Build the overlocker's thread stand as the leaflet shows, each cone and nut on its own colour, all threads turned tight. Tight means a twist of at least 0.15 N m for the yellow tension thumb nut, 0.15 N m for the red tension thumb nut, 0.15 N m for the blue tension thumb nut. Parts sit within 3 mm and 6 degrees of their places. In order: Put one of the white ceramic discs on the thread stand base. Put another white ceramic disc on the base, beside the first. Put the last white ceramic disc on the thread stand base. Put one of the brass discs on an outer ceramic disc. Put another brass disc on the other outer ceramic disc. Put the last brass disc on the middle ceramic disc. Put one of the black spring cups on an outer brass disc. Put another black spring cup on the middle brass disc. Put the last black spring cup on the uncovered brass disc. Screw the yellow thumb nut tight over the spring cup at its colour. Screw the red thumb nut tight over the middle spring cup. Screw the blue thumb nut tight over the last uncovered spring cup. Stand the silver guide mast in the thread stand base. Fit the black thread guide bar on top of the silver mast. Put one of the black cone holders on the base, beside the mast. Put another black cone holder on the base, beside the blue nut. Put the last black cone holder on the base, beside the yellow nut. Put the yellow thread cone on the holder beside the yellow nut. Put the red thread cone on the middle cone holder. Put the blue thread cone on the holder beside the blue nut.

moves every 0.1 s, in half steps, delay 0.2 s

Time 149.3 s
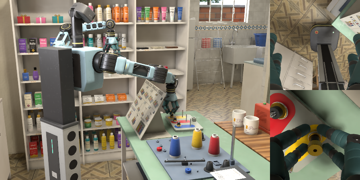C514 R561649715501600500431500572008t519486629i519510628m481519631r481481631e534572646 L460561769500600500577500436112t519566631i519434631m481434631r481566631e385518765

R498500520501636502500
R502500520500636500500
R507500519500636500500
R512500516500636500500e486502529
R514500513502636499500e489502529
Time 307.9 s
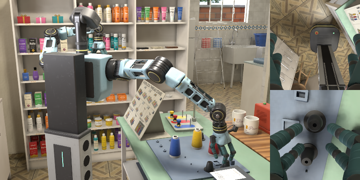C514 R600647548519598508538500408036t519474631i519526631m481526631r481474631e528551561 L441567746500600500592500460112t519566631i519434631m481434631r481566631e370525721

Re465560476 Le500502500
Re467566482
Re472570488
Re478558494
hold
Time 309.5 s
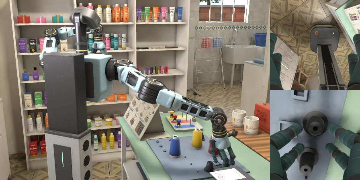C514 R600653549519598508538500408036t519474631i519526631m481526631r481474631e519573555 L441567746500600500592500460112t519566631i519434631m481434631r481566631e370525721

R497500499
hold
Rt500511500i500489500m500489500r500511500
Rt500503499i500495499m500495499r500505499
Rt500504500i500496500m500496500r500504500
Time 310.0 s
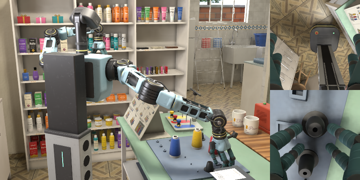C514 R601655549519598508538500408035t519474631i519526631m481526631r481474631e519574556 L441567746500600500592500460112t519566631i519434631m481434631r481566631e370525721

Rm500495500r500505500
Rt500499500r500504500
Rt500499500r500505500
Rt500504499i500494499m500496499r500503499
Rt500508498i500489497m500493497r500507497
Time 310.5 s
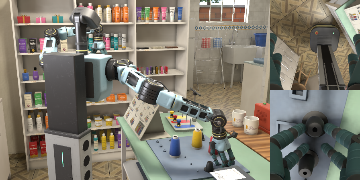C514 R600655549519598508538500408026t519479631i519521631m481517631r481483631e519574556 L441567746500600500592500460112t519566631i519434631m481434631r481566631e370525721

Rt500509498i500487496m500491496r500509497
Rr500507497
Rt500508498i500487496m500495498r500505498
hold
hold
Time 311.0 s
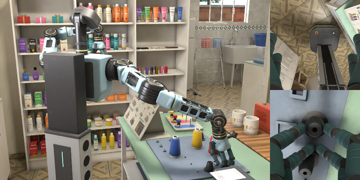C514 R600655549519598508538500408022t519481631i519519631m481508628r481492628e519574556 L441567746500600500592500460112t519566631i519434631m481434631r481566631e370525721

R497484499
R497468499
R497438499
R497414499
R495392507
R493384520
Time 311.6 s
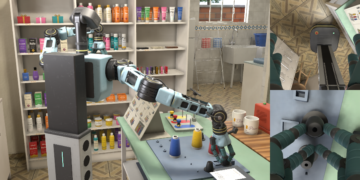C514 R600647549519598508538500408022t519481631i519519631m481507627r481492627e518571554 L441567746500600500592500460112t519566631i519434631m481434631r481566631e370525721

R488390544500496500500
R483406570500492500500
R476434595500486500500
R474462610501484502500
R471486621503482501500
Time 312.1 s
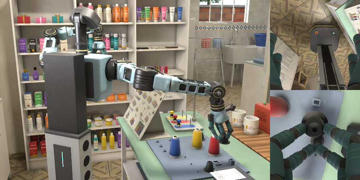C514 R598624558519598508541499409022t519481631i519519631m481507627r481492627e512559551 L441567746500600500592500460112t519566631i519434631m481434631r481566631e370525721

R470500624503480501500
R470506624503478501500e515502505
R468508625503478501500e524504509
R468508625503476501500e530502513
R468506625503476501500e538500517
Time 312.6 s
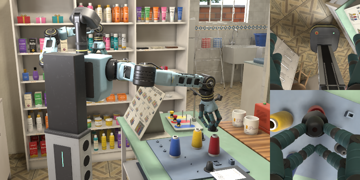C514 R593622585518598510554499416022t519481631i519519631m481507627r481492627e512555551 L441567746500600500592500460112t519566631i519434631m481434631r481566631e370525721

R470506624501474502500e544502521
R469508622501474502500e549504525
R469508622502474499500e556506532
R469506622502474499500e558508536
R472506623502474499500e562508543
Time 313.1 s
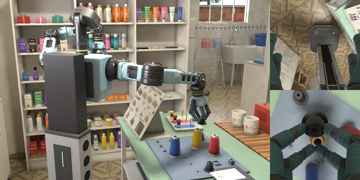C514 R586624614515598513570499428022t519481631i519519631m481507627r481492627e521555555 L441567746500600500592500460112t519566631i519434631m481434631r481566631e370525721

R472506623503474501500e569512555
R474508623503474501500e570516561
R477506624502476499500
R481506622502476499500
R483506623502476499500
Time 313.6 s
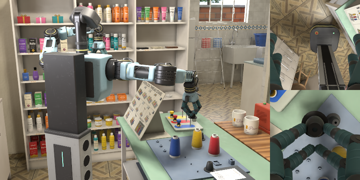C514 R581626642511598517583500444022t519481631i519519631m481507627r481492627e536558566 L441567746500600500592500460112t519566631i519434631m481434631r481566631e370524721

R487506625500478500500
R494506626502478499500
R505506624502480499500
R516508620502480499500
R523518616502482499500
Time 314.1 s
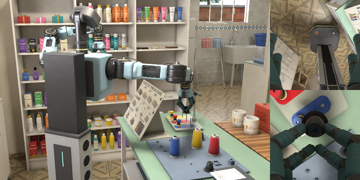C514 R579628671508598518592500460022t519481631i519519631m481507627r481492627e551560587 L441567746500600500592500460112t519566631i519434631m481434631r481566631e369524721

R526530605502484499500
R519540572
R510540538503494498500
R504528511
hold
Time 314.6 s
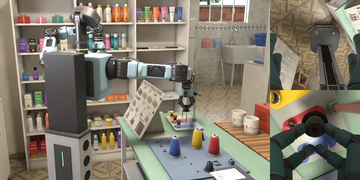C514 R583635694505598518596501471022t519481631i519519631m481507627r481492627e557564612 L441567746500600500592500460112t519566631i519434631m481434631r481566631e369524721

hold
hold
L497500499
hold
hold
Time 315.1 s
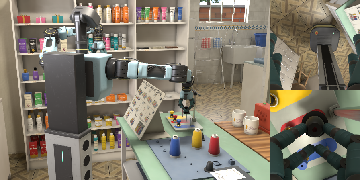C514 R584637695506598520596500472022t519481631i519519631m481507627r481492627e557565614 L441567746500600500592500460112t519566631i519434631m481434631r481566631e369524721

hold
R497500499
R497504499
R497508499
R499510498
R499512498
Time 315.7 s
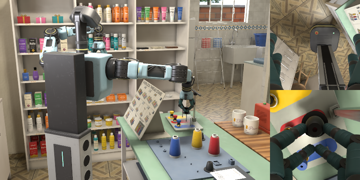C514 R584638695506598520596500472022t519481631i519519631m481507627r481492627e557565614 L441567746500600500592500460112t519566631i519434631m481434631r481566631e369524721

R497512499
R497512499
R497510499
R497510499
R497510499
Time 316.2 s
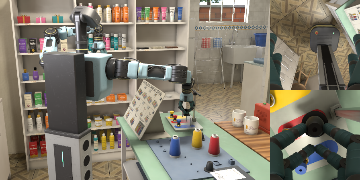C514 R584641695506598520596500472022t519481631i519519631m481507627r481492627e557566614 L441567746500600500592500460112t519566631i519434631m481434631r481566631e369524721

R497510499
R497512499
R496512498
R496512498
R497510499
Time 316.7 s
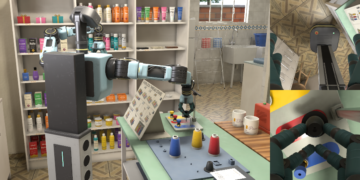C514 R584644695506598520596500472022t519481631i519519631m481507627r481492627e556567615 L441567746500600500592500460112t519566631i519434631m481434631r481566631e369524721

R497510499
R499510498
R499512498
R499512498
R497512499
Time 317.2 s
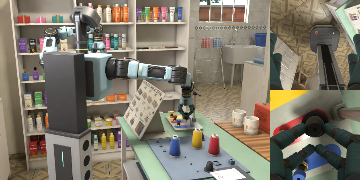C514 R584647695506598520596500472022t519481631i519519631m481507627r481492627e556568616 L441567746500600500592500460112t519566631i519434631m481434631r481566631e369524721

R497510499
R497510499
R497510499
R496512498
R496512498
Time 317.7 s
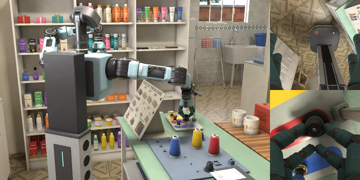C514 R584650695506598520596500472022t519481631i519519631m481507627r481492627e556569617 L441567746500600500592500460112t519566631i519434631m481434631r481566631e369524721

R497510499
hold
hold
hold
hold
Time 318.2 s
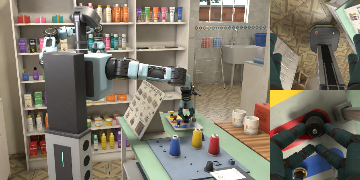C514 R584652695506598520596500472022t519481631i519519631m481507627r481492627e556570617 L441567746500600500592500460112t519566631i519434631m481434631r481566631e369524721

Rt500504499i500494498r500501500
Rt500501500i500501500m500499500r500499500
Rt500498500i500502500m500502500r500498500
R499500498t500496500i500504500m500505500r500496500
Rt500493500i500505500m500512502r500490502
Rt500494500m500513503r500488503
Rt500498500i500502500m500511503r500489503
Rt500501500m500508502r500492502
hold
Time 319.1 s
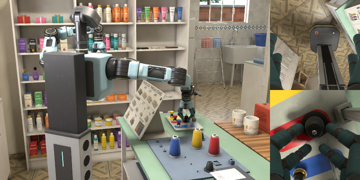C514 R584653695506598520596500472034t519474631i519525631m481516629r481484629e556570618 L441567746500600500592500460112t519566631i519434631m481434631r481566631e369524721

hold
R497476499r500498500
R496454493t500499500i500501500m500503500r500497500
R489432469496498500500
R479424440494496501500m500502500
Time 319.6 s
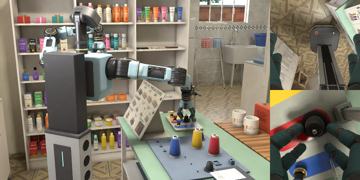C514 R584652695506598520596500472034t519475631i519525631m481524631r481476631e556569617 L441567746500600500592500460112t519566631i519434631m481434631r481566631e369524721

R470434411492494502500
R465452391490492503500
R461470381489492504500
R462482379487492505500
R461486377486490504500
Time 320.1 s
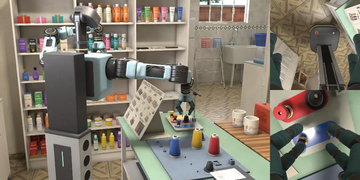C514 R581638684505598517597499474035t519474631i519526631m481526631r481474631e555563601 L441567746500600499592500460112t519566631i519434631m481434631r481566631e369524721

R461486377486490504500e461480409
R461486377484490505500
R465488375484490505500
R471488374484490505500
R477488372484490505500
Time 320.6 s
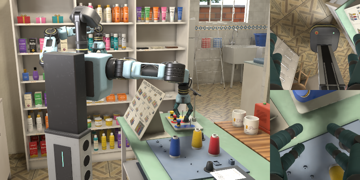C514 R571634653503600508598499482035t519474631i519526631m481526631r481474631e546558579 L441567746500600499592500460112t519566631i519434631m481434631r481566631e369524721

R483486371484488505500e435478436
R490486372483488503500e434478441
R496486373483488503500e433478448
R501486370483490503500e438476460
R509486372483490503500
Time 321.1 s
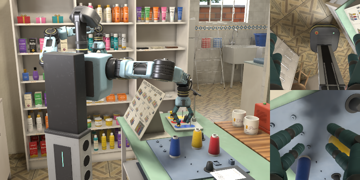C514 R567631625500600496600499491035t519474631i519526631m481526631r481474631e531552563 L441567746500600500592500460112t519566631i519434631m481434631r481566631e369524721

R515486371484490500500
R521486372484488500500
R526486374484488500500e459482485
R532486375484490500500e468488488
R537488377484490500500
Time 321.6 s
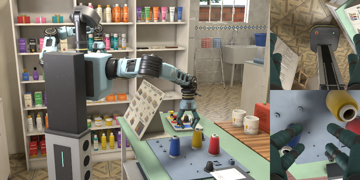C514 R569629598500599486600500499035t519474631i519526631m481526631r481474631e517546555 L441567746500600500592500460112t519566631i519434631m481434631r481566631e369524721

R540486378486490499500
R540486378486490499500
R540486378486492496500
R538490379486492496500
R536508387489492497500
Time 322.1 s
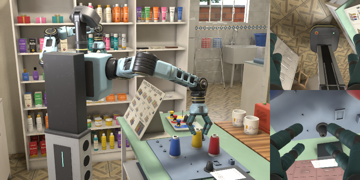C514 R577626570501597476600501507035t519474631i519526631m481526631r481474631e512543553 L441567746500600500592500460112t519566631i519434631m481434631r481566631e369524721

R531532401489492497500
R519568436e524536502
R508592470494496497500e527546503
R500590493
R497568499
